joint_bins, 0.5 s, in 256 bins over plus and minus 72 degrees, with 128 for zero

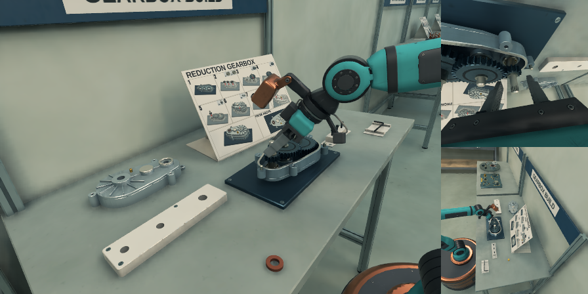R joints -15 -30 131 3 37 -4, 483 123 100, 63 20 -74, -30 95 0, 50. Camera 181 633 382, 62 -66 -42, -75 -65 -8

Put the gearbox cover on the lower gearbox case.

135 136 118 155 147 78 116
